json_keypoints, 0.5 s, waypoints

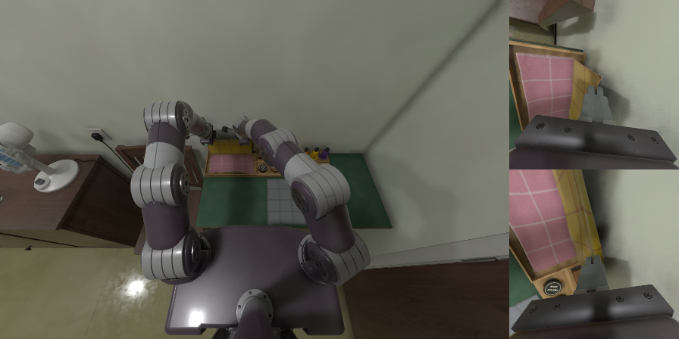R 628 50 160, 47 0 -88, 88 0 47, 2. L 631 228 158, 46 0 -89, 89 0 46, 2. Base. Head 0 58. Camera 13 2 849, 53 0 -85, 0 -100 0
{"right": {"points": [572.2, 49.9, 266.1, 618.2, 49.8, 154.7, 638.0, 49.9, 165.1]}, "left": {"points": [575.2, 227.7, 264.6, 640.8, 228.3, 163.5, 621.1, 228.3, 153.2]}, "base": [0.0, 0.0, 0.000], "head": [0.002, 1.010]}

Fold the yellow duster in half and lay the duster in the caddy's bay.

{"right": {"points": [575.7, 50.2, 256.6, 621.8, 49.8, 145.3, 642.3, 49.8, 156.1]}, "left": {"points": [578.3, 228.3, 254.6, 645.0, 228.8, 154.1, 624.6, 228.7, 143.3]}, "base": [0.1, -0.2, 0.000]}
